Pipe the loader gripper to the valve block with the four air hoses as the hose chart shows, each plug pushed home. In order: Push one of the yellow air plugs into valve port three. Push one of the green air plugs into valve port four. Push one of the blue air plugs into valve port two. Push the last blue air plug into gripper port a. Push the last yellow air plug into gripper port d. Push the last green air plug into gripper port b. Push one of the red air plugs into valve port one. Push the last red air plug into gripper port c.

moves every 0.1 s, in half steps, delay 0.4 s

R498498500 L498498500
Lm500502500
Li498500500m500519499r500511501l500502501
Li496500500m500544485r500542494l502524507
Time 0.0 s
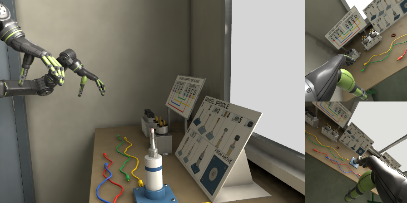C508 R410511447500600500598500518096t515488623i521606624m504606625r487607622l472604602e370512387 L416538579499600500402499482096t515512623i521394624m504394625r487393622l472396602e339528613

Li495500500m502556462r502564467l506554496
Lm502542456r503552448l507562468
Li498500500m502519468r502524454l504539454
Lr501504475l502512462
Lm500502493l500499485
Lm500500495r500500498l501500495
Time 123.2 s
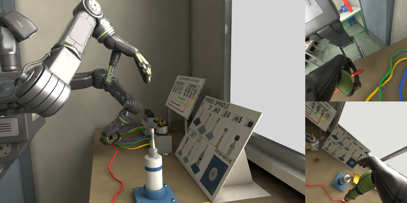C508 R477511446500600500598500520096t515488623i521606624m504606625r487607622l472604602e438512385 L447592538496598521597499525002t518466606i518442608m506456566r490460559l479460554e428516580

L515484569499532494500
L505492572497534493500t501492496i501509496r500498499
L501498572496536495500t500495498i501505498
L501498572496536495500t500497499e474486533
L504498571496536495500t500496498
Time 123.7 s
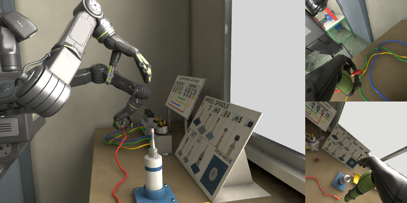C508 R478511446500600500598500520096t515488623i521606624m504606625r487607622l472604602e438512385 L460581555505598518600495499002t518466606i519443607m506455563r490459557l478458551e426510583

L504498571497536493500
L501500572497536493500
L500498573496536495500
L501498572496536495500
L501498572497536493500
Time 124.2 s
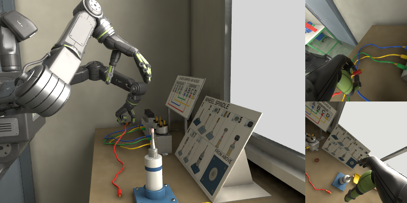C508 R477511446500600500598500520096t515488623i521606624m504606625r487607622l472604602e438512385 L462580574514598511594490467002t518466606i518442608m506455563r490457556l478458551e418507593

L502502570497534493500
L501504572498536496500
L498508572498536496500
L495512570496536495500e454504531
L494514567497536493500t501494497i501507496
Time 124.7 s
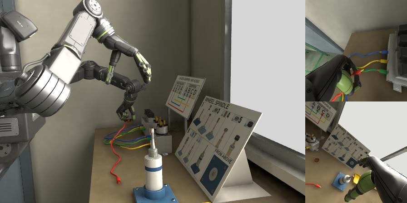C508 R477511446500600500598500520096t515488623i521606624m504606625r487607622l472604602e438512385 L463580593521598501577484438002t518466606i518442608m506455563r490457556l478458551e407506605

L495516570497536493500t501493497i502508496
L495516570496536495500t501492496i502509495
L496518568496534495500t501491496i502510495e454528524
L500528566497528493500t501489495i502511494e467536519
L506538561499520494500t500491496i501509495e487526508
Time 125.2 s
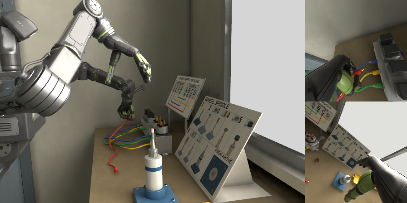C508 R477511446500600500598500520096t515488623i521606624m504606625r487607622l472604602e438512385 L463583612524597490552478417002t518466606i518442608m506455563r490457556l478458551e394508613

L513538544500512497500t501489495i501510494e511518498
L518534523
L511520508
L503504500t501493496i500507496
Lt501494497i500506497
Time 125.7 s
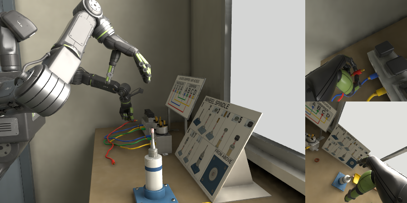C508 R477510446500600500598500520096t515488623i521606624m504606625r487607622l472604602e438512385 L463591630524595480526474407002t518466606i521443608m506455563r490457556l478458551e384515619

Lt500496498i499504498
hold
hold
L500498497
L501498496
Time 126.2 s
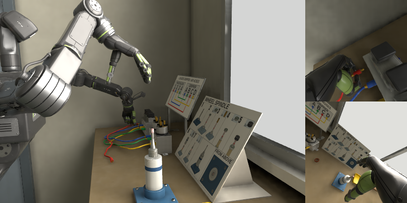C508 R477511446500600500598500520096t515488623i521606624m504606625r487607622l472604602e438512385 L466596633524595479524473407002t519466606i519443608m506455563r490457556l478458551e387517618

hold
hold
hold
hold
hold
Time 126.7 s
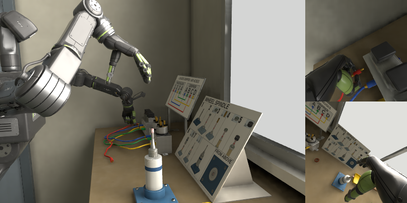C508 R477511446500600500598500520096t515488623i521606624m504606625r487607622l472604602e438512385 L466596633524595479524474407003t519466606i518442608m506455563r490457556l478458551e388517618

L506494502501506506500
L514492505499510509500
L516494502498508506500
L512496501
L512496501
L513496502
L510498500
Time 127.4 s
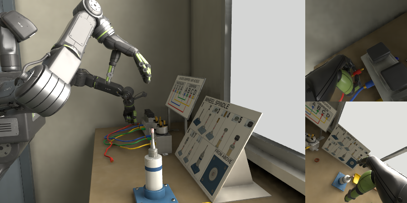C508 R477511446500600500598500520096t515488623i521606624m504606625r487607622l472604602e438512385 L467595633520595478521474406003t519466606i518442608m506455563r490457556l478458551e390517617

Lt501495498i501507497
Lt502494497i502508496
Lt502493496i502509495
Lt502491495i502510494
L495494497t502490495i502511493
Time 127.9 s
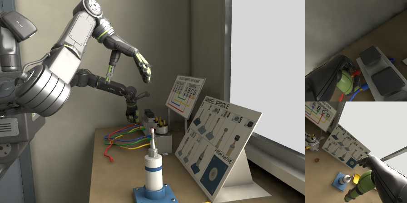C508 R477510446500600500598500520096t515488623i521606624m504606625r487607622l472604602e438512385 L470595634518596478520474406002t517466606i518442608m506455563r490457556l478458551e393517615

L485492494501502498500
L473494493t502489495i502512493
L467496494t501492497i501508496
L479496495t501495499i501505498
Li501505498
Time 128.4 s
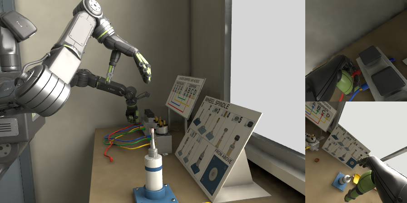C508 R477511446500600500598500520096t515488623i521606624m504606625r487607622l472604602e439512385 L470595634519596478520474406002t518466605i518443608m506455563r490457556l478458551e393517615

Li501506497
L498500499
hold
hold
L496496499
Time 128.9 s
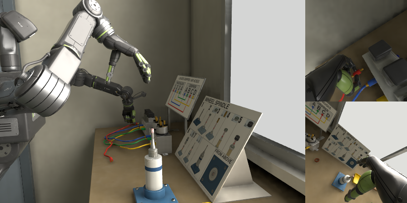C508 R477510446500600500598500520096t515488623i521606624m504606625r487607622l472604602e438512385 L465595633519596478519474405003t518466607i519442608m506455563r490457556l478458551e388516618

L496496499
hold
hold
L512496501498504513500
L525494503495508524500
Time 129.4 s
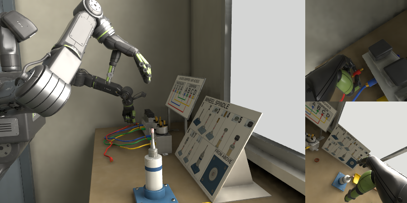C508 R477511446500600500598500520096t515488623i521606624m504606625r487607622l472604602e438512385 L465595633519596478519474405003t518466607i519443608m506455563r490457556l478458551e388517618

L524494500496506517500t501494497
L514496500
L510498502t500494497
L513496502
L509496501
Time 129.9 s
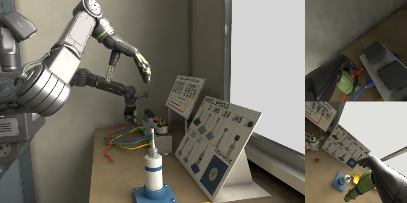C508 R477510446500600500598500520096t515488623i521606624m504606625r487607622l472604602e438512385 L467595633510596476519474405003t518466607i519443608m506455563r490457556l478458551e394517615

Lt502493497i501507496
Lt502492497i501508496
Lt502491496i501509495
Lt502489495i502511494
L494494498501502498500t503488494i503512493
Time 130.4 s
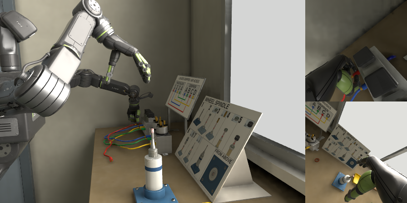C508 R477510446500600500598499520096t515488623i521606624m504606625r487607622l472604602e438512385 L470595634507597475519474405002t517466606i519443608m506455563r490457556l478458551e398518612

L482494495
L458496490
L440498487t502492496i495508494
L455498491t502495497i493505496
L482496495t503495497
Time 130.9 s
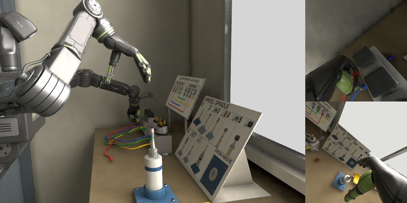C508 R477511446500600500598500520096t515488623i521606624m504606625r487607622l472604602e438512385 L470595634507597475519474405002t518466606i520443608m506455563r490457556l478458551e398517613

Li499505497
hold
Lt500494497
hold
hold
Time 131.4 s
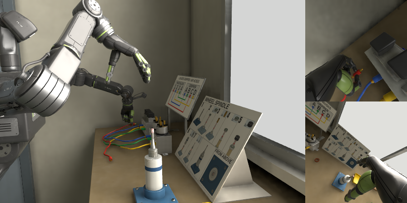C508 R477510446500600500598499520096t515488623i521606624m504606625r487607622l472604602e438512385 L461595632508597475518474405002t519466607i519443608m506455563r490457556l478458551e388516617

hold
L496498499t501491496i501507496m500500501r499500501
L494498498t500489494i501510494
L491498499
L491496499t501488494r500500499
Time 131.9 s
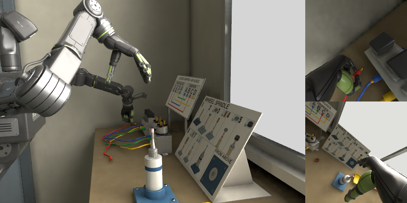C508 R477511446500600500598500520096t515488623i521606624m504606625r487607622l472604602e438512385 L461595632508597475518474405002t520466607i519443608m506455563r490457556l478458551e388516617

L494496498m500500499
hold
hold
hold
hold
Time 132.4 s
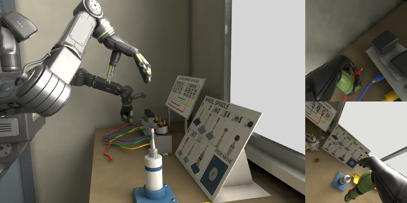C508 R477511446500600500598500520096t515488623i521606624m504606625r487607622l472604602e438512385 L459595632508597475518474405002t520466607i518443608m506455563r490457556l478458551e387516618

L500498497
hold
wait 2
L503496500t500489495i502509496
L504496501t500491495i502508496
Lt499491496
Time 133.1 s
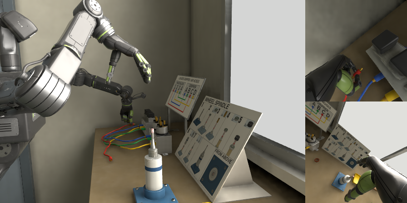C508 R477511446500600500598500520096t515488623i521606624m504606625r487607622l472604602e438512385 L460595631508597475518474405002t520466607i518443608m506455562r490457556l478458551e387516618

Lt500492496i501507496
Lt500493496
Li500507497
Lt500493497
L503498500i501506497
L530498506499504504500t500493497
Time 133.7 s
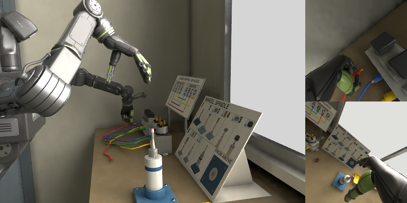C508 R477511446500600500598500520096t515488623i521606624m504606625r487607622l472604602e438512385 L460595632508597475518474405002t519466607i519443608m506455562r490457556l478458551e388516617

L552498512499508509500
L544498507
L522498503
L512496504
L512496501
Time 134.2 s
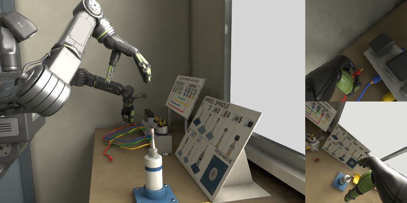C508 R477510446500600500598500520096t515488623i521606624m504606625r487607622l472604602e438512385 L463595632506597475518474405002t518466607i518443608m506455562r490457556l478458551e391517616

L507496500
hold
Lt501492496i501507496
Lt502490495i502509495
L503496500t502487493i502511493m500500501
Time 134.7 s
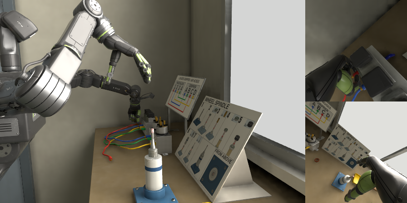C508 R477511446500600500598500520096t515488623i521606624m504606625r487607622l472604602e438512385 L470595634503597474516474405002t518466607i518443608m506455562r490457556l478458551e400518612

L512496501t503481488i504517488r500500501
L520496502t504476484i505521484
L525496503
L528496502i505522483r500500499
L526496501m500500499
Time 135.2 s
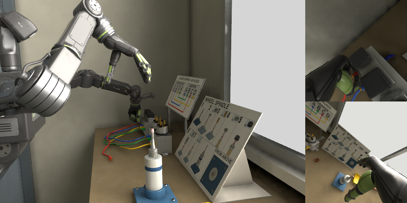C508 R477511446500600500598500520096t515488623i521606624m504606625r487607622l472604602e438512385 L471595634503597474516474405002t518466607i518443608m506455563r490457556l478458551e400518611

L523494502t505477484
L523494502
L519494501
L506494499
L495494497
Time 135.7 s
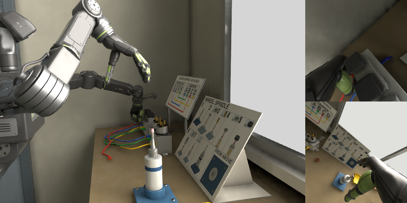C508 R477510446500600500598499520096t515488623i521606624m504606625r487607622l472604602e439512385 L473595635502597474517474405001t515465606i518443609m506455563r490457556l478458551e405520608

L495494497e492484504
L498494496e500492500
Le504498498
hold
hold
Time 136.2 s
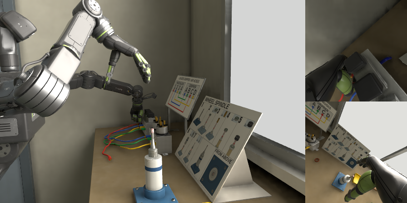C508 R477511446500600500598500520096t515488623i521606624m504606625r487607622l472604602e438512385 L474595635503597475516474405001t514465606i519443609m506455562r490457556l478458551e403520609

Lt504482490i503518488
Lt501494497i501507497
Lt500501500i500499500
Lt500503500i500497500
Lt500505499i499495499
Lt501509500i499492499m500501505r500500503l500502504
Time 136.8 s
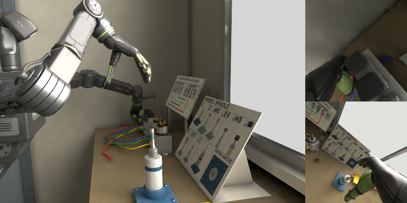C508 R477511446500600500598500520096t515488623i521606624m504606625r487607622l472604602e438512385 L473595635503597474516474405001t515465606i519443609m506455562r490457556l478458551e403518609

Lt502505500i498493498m500501506r500501504l500501503
Li499496499m500499507r500502507l501502506
L496494499t502499500i499500500m500500506r500501504l501500503
L491472499t501499500i500501500m500500505r500499504l500500503
L486452495500502500500t501500500m500501504r500501503l501501503
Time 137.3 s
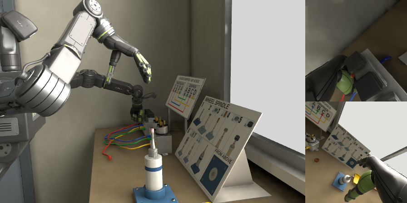C508 R477511446500600500598500520096t515488623i521606624m504606625r487607622l472604602e438512385 L474595634503597474516474405009t515470606i518437608m506456563r490457556l478459552e403518609

L469450478501512496500r500501503
L455462456502524494500l500500501
L458480428503530492500m500500501l500500501
L470494408501530491500
L478500396501530491500
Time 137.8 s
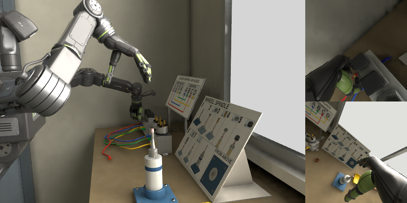C508 R478511446500600500598500520096t515488623i521606624m504606625r487607622l472604602e438512385 L472590634503597474515474405012t517472606i517434608m506456573r490458564l478460558e401515611

L481500396501532491500
L481500399501532491500
L479502397501532491500e498492499
L477502398500532493500
L477500398500530493500
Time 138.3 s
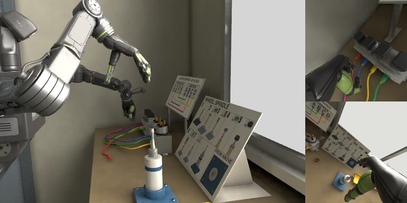C508 R477510446500600500598500520096t515488623i521606624m504606625r487607622l472604602e438512385 L463585615504597476489476403012t518473606i517434607m506457574r490460566l479461560e386511618

L478502399501530491500
L480502400503532492500
L478502399503532492500
L478502399501532491500
L478502399501530491500e550494474
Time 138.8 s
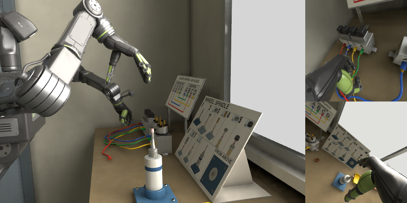C508 R477511446500600500598500520096t515488623i521606624m504606625r487607622l472604602e438512385 L458586587505597476459480411012t518473606i517434607m506457574r490460566l479461560e385510618

L478500399501530491500e556492466
L478502399501532491500
L478502399501532491500
L478500399501532491500
L478506403501530491500
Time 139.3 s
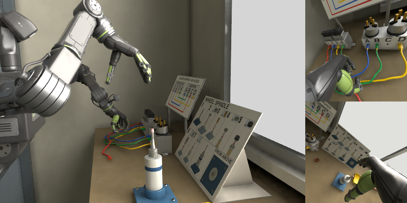C508 R477511446500600500598500520096t515488623i521606624m504606625r487607622l472604602e438512385 L453587560506597477434487426012t518473606i517434607m506457574r490460566l479461560e396510613

L480518410501530491500
L484534422501530491500e554526448
L486542446500526493500
L492540470501518496500
L495524489500510497500
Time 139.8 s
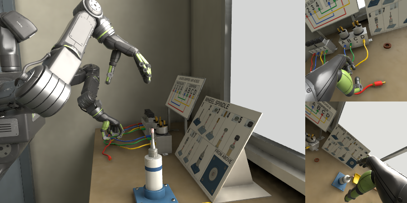C508 R477511446500600500598500520096t515488623i521606624m504606625r487607622l472604602e439512385 L448588532507597478414495449012t518473606i517434607m506457574r490460566l479461560e413511600

hold
L496500502
hold
hold
L497504500
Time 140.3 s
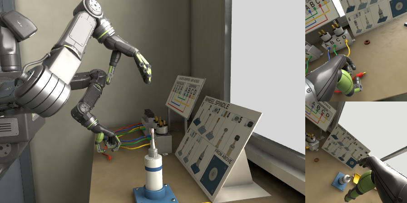C508 R478511446500600500598500520096t515488623i521606624m504606625r487607622l472604602e438512385 L446597519508597477406500467012t518473606i517434607m506457574r490460566l479461560e422519591

L496510502500498500500
L493516503
L493520503
L495522504501500498500
L496522502
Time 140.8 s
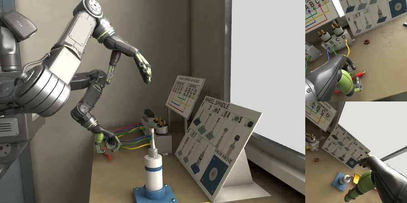C508 R478511446500600500598500520096t515488623i521606624m504606625r487607622l472604602e438512385 L445598519508597477406500467012t518473606i517434607m506457574r490460566l479461560e421519591

L497520500
L499512502
L499506502
hold
hold
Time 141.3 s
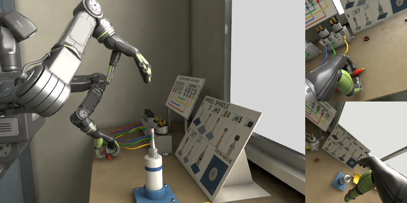C508 R478511446500600500598500520096t515488623i521606624m504606625r487607622l472604602e438512385 L444604520508597477406500466012t518473606i517434607m506457574r490460566l479461560e422524591

L499500502
Lt499500501
Lt500496501i501505500
hold
Lt500496500
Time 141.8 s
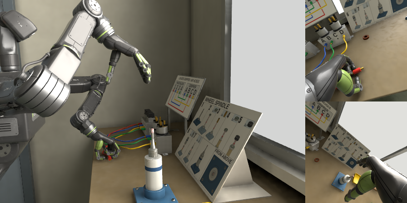C508 R477511446500600500598500520096t515488623i521606624m504606625r487607622l472604602e438512385 L445605520508597477406500466012t518472606i517434607m506457574r490460566l479461560e422525590

Lt500497500i500505500
hold
Lt499498500i500505500
Lt500501500i500501500
Lt500497499i501504498m500500499r500500499l500500499
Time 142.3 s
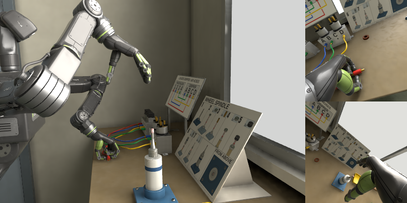C508 R477511446500600500598500520096t515488623i521606624m504606625r487607622l472604602e438512385 L445605520508597477406500466007t518469606i518438607m506457574r490460566l479461560e422525590

Lt501493497i502507496m500500497r500500497l501500497
Lt501490495i502510494
L499496502m500500497r500500497l501499497
L500478503500498500500t500493498i501508497m500500497r500500497l501500497
L505458503500494500500t500497500i501505499m500500497
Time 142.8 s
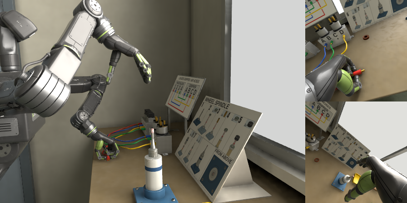C508 R478511446500600500598500520096t515488623i521606624m504606625r487607622l472604602e438512385 L445605520509597478406500466003t518468606i519442607m506457574r490460565l479461559e422525590

L517452510499482502500t500497499m500500497r500500497l500500498
L531456515499470502500m500500497r500500497l500500498
L539460518499464502500t500496498m500500497l500500498
L539462518499464502500e508474486
L538464519499462502500m500500497r500499498l500499499
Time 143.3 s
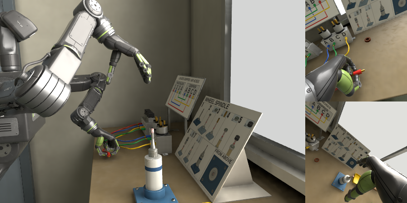C508 R478511446500600500598500520096t515488623i521606624m504606625r487607622l472604602e438512385 L446600520509597478407500463002t518466606i519442608m506456569r490460561l480461555e422522591

L538466519499462502500
L533474519498464503500
L529484518500464503500t501496498i501506497m500499499r499499499l500499499
L525492517500464503500
L523496519499464502500
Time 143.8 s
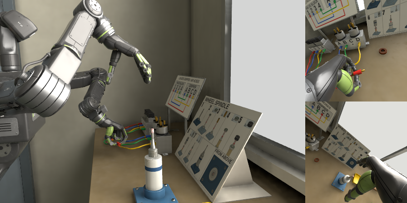C508 R478511446500600500598500520096t515488623i521606624m504606625r487607622l472604602e438512385 L457590525514597481425498434002t518466606i519442608m506456565r490460558l479460552e423516589

L523498519499464502500r500498499l500499499
L523500519499464502500
L523498516499464502500
L523498516499464502500
L522498518499464502500
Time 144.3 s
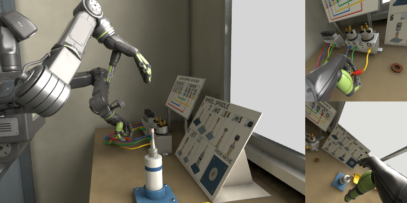C508 R478511446500600500598500520096t515488623i521606624m504606625r487607622l472604602e438512385 L465587530518597485451496413002t518466606i519442608m506456563r490458556l478459551e425516585

L523498519499462502500
L523498519499462502500e511498478
L522500518499464502500e512488472
L523498516499464502500e510490475
L525500517499466502500e511490471
